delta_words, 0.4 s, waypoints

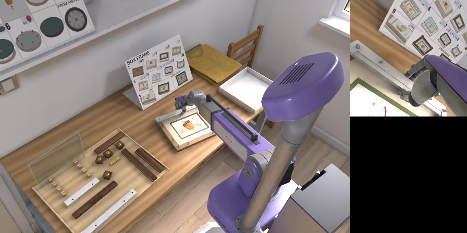R 110 1356 1306, 0 100 1, -51 -1 86, 25, tips 15 25 122, 24 65 123, 6 66 123, -8 29 65, -18 31 58. Base. Camera 1390, 5 73 68, 100 -6 0

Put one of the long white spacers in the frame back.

R down 1 open 5t500496500i500503500m500503500r501500500l500501500 B500500500
